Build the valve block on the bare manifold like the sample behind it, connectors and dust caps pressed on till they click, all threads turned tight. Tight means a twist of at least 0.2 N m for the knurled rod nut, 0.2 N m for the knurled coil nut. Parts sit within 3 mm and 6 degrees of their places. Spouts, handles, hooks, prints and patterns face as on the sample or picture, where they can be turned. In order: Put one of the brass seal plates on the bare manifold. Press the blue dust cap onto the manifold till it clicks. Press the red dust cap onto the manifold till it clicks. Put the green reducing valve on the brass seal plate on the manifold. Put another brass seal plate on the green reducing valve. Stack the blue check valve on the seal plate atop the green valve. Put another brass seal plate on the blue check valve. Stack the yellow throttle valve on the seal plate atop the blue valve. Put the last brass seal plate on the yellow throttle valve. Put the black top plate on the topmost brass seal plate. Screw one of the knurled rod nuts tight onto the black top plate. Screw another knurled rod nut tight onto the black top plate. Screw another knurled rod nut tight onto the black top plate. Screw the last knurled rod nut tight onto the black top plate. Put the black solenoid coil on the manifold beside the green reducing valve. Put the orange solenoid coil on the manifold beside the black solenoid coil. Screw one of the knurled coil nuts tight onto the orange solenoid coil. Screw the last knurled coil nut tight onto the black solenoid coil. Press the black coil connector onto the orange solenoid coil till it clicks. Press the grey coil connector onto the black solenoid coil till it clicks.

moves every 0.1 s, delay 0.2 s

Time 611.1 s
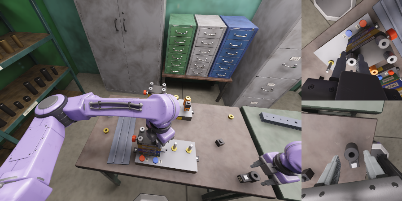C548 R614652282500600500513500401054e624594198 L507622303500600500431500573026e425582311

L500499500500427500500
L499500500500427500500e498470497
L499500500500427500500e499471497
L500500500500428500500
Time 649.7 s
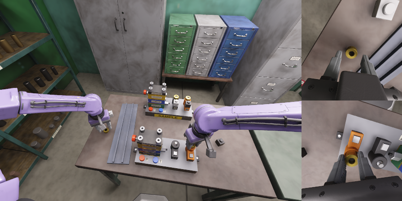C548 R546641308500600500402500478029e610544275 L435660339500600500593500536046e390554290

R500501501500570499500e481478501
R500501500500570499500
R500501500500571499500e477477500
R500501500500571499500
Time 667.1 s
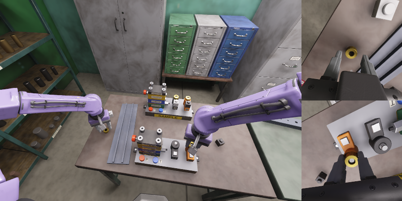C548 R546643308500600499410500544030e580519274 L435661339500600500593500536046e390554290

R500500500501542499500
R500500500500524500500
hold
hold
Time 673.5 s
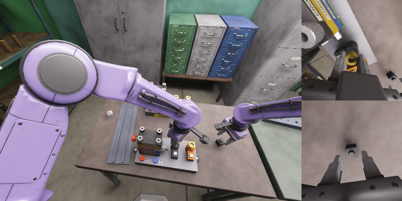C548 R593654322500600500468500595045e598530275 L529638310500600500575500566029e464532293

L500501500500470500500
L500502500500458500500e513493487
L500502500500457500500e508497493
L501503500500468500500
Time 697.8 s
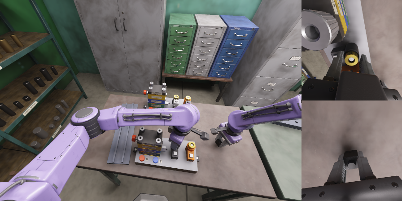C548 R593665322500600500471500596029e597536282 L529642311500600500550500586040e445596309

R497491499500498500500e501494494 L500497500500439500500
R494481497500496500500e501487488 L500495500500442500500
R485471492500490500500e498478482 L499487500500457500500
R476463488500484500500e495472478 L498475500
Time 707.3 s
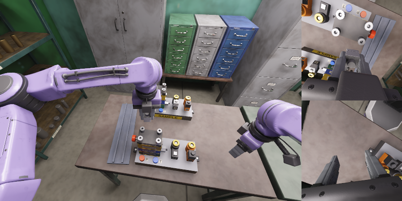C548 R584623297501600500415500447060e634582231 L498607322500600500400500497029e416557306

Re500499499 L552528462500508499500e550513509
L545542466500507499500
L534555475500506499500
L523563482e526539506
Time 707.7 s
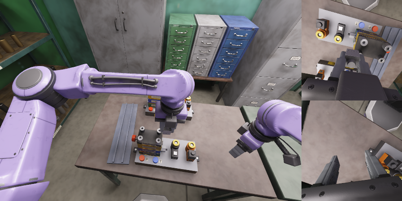C548 R584623297501600500415500447060e634582231 L517609308499600500400499508029e433556310

L514563490
L507558495500501499500
L502545498
L500533499
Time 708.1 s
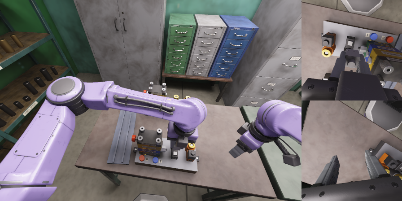C548 R584623297501600500415500447060e634582231 L526628301499600500401499513029e443567312

L500519500
hold
hold
hold
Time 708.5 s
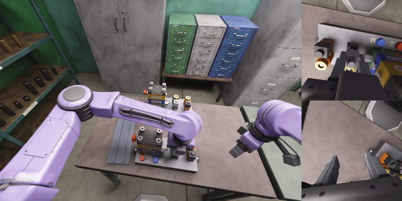C548 R584623297501600500415500447060e634582231 L527640301500600500401500513029e445574312

L499500500
hold
L499501500
L500504500
L500506500e499508500
L500508500
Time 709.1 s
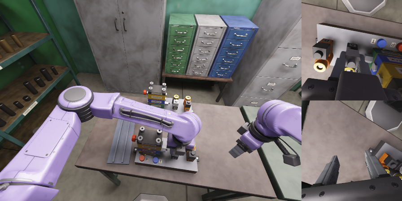C548 R584623297501600500415500447060e634582231 L527641301500600500401500513029e445574312

L500508500
L500509500
L500512500
L500515499
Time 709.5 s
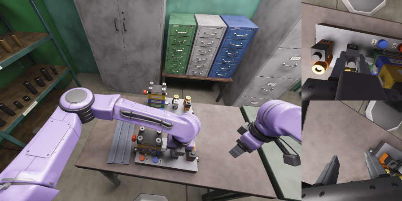C548 R584623297501600500415500447060e634582231 L527643301500600500401500513029e445576312

L500517499
L500519499
L500517499
hold
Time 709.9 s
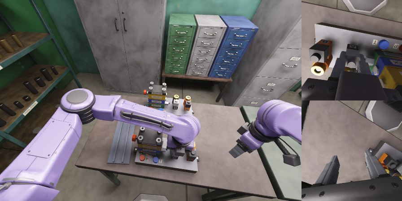C548 R584623297501600500415501447060e635582232 L528644301501600501401500513029e445577313

L499517499
hold
hold
L499512499
L499507499
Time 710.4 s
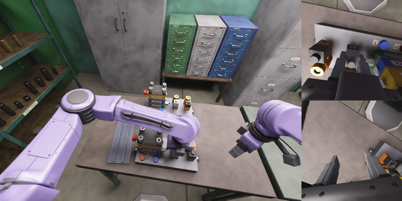C548 R584623297501600500415501447060e635582232 L528645302501600501401501513029e445577313

L499503499
L499499499e499502500
L500498499e500501500
hold
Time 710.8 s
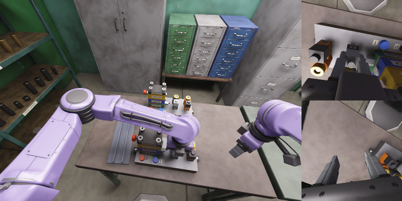C548 R584623297501600500415500447060e634582231 L527644301501600501401501513029e445576312

hold
hold
L500498499499501501510
L500498499499501501508
L499498499
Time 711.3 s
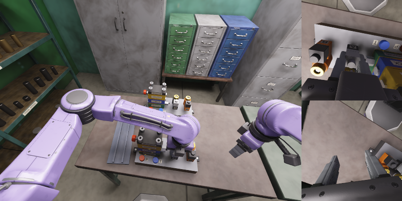C548 R584623297501600500415500447060e634582231 L527644301501600501401501513029e445577312

L499491500
L499479500500500500500
L499461501e495476500
L497447500500499500500e493469499
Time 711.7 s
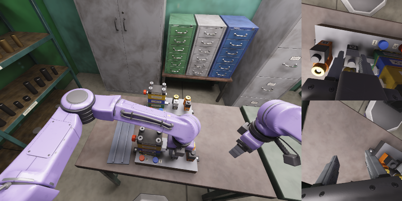C548 R584623297501600500415500447060e634582231 L527643301500600500401500514037e445576312

L491438500500497500500e490462497
L484435501500496500500e482458495
L473438502500493500500e472459493
L462444503500490500523e461463491
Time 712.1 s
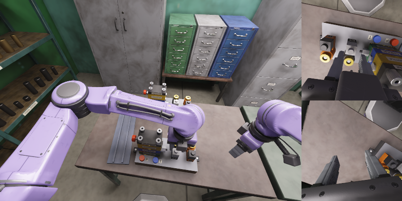C548 R584623297501600500415500447060e634582231 L526629301500600500401500513037e443567312

L450456504499487500500e450470488
L440468504499484501500e441478485
L434483505499482501500e435489482
L430494505500481501500e432496477
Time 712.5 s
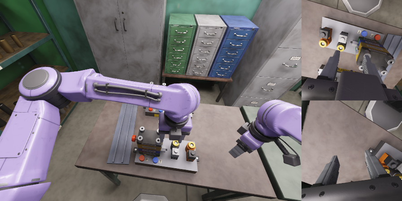C548 R584623297501600500415500447060e634582231 L516610302501600500400501503060e431555309

L429504506500481501500e431504473
L430511505499481501500e432510469
L431517505499482501500e436517466
L432521505499482501500
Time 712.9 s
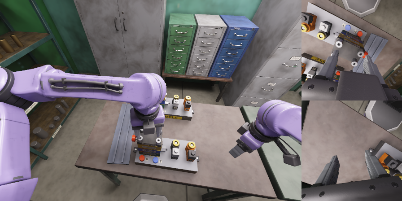C548 R584623297501600500415500447060e634582231 L494606304501600501401501483060e410553302

L433526505499482501500
L436528505500483501500
L443527504500485501500
L451525503500487501500
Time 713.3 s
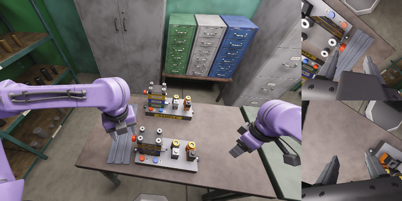C548 R584623297501600500415500447060e634582231 L473611305501600500407501464060e390559290

L463520502500490501500
L474515501500493501500
L486509500
hold
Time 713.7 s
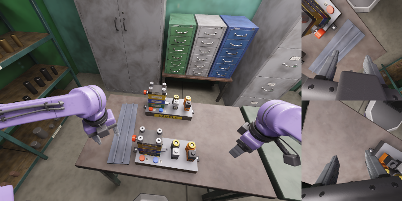C548 R584623297501600500415500447060e634582231 L456619307501600500413501450060e377566277

L498502500
L499501500500499500500
hold
hold
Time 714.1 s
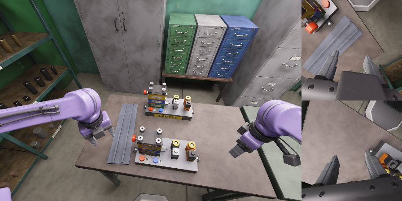C548 R584623297501600500415500447060e634582231 L452622306500600500415500447060e375567273

hold
hold
hold
hold
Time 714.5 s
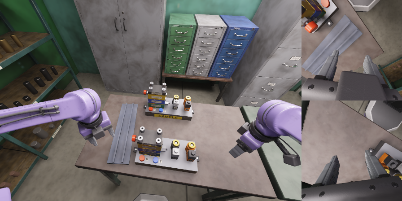C548 R584623297501600500415500447060e634582231 L452622306500600500415500447060e375567273

hold
hold
hold
hold
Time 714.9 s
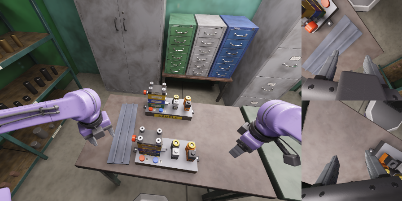C548 R584623297501600500415500447060e634582231 L452622306500600500415500447060e375567273

hold
hold
hold
hold
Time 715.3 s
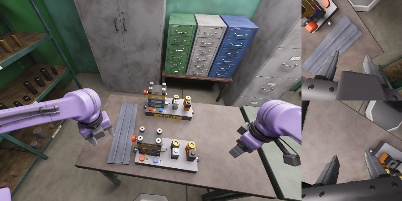C548 R584623297501600500415500447060e634582231 L452622306500600500415500447060e375567273

done
